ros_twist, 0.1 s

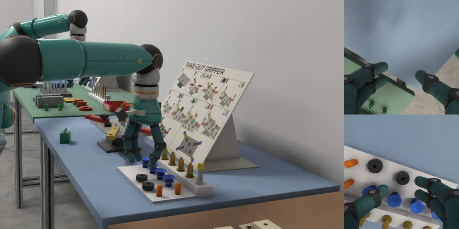R 488 -389 913, 0 1 -100, -50 86 1, 40, tips 0 -29 146, 12 28 147, -12 28 147. L 392 335 1005, 0 0 -100, -78 -63 0, 41, tips 0 30 145, 12 -29 146, -12 -29 146. Base. Camera 250 -1367 1217, 29 94 -19, 96 -29 5

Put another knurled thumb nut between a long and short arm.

right_twist: {linear: {x: -0.004, y: 0.001, z: -0.045}, angular: {x: 0.00, y: 0.00, z: 0.00}}
right_gripper: {position: 0.040}
right_thumb: {thumb_x: 0.000, thumb_y: 0.000, thumb_z: 0.000}
right_index: {index_x: 0.000, index_y: 0.000, index_z: 0.000}
right_middle: {middle_x: 0.000, middle_y: -0.011, middle_z: -0.006}
left_twist: {linear: {x: 0.000, y: 0.000, z: 0.000}, angular: {x: 0.00, y: 0.00, z: 0.00}}
left_gripper: {position: 0.041}
left_thumb: {thumb_x: 0.000, thumb_y: 0.000, thumb_z: 0.000}
left_index: {index_x: 0.000, index_y: 0.000, index_z: 0.000}
left_middle: {middle_x: 0.000, middle_y: 0.000, middle_z: 0.000}
cmd_vel: {linear: {x: 0.000, y: 0.000}, angular: {z: 0.00}}
